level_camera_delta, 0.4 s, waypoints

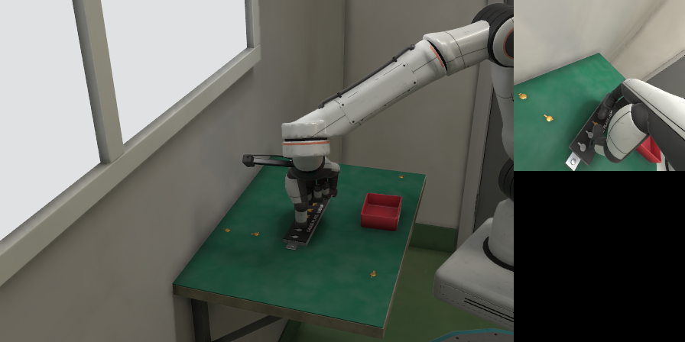R 70 745 1189, 1 100 0, 14 0 99, 4, tips 24 48 155, 25 85 156, 9 62 95, -14 59 85, -31 57 78. Camera 767, -2 46 89, 100 4 0

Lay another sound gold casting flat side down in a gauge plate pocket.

R433493484500488500499t500500500i500499501m499499509r500500505l501500504
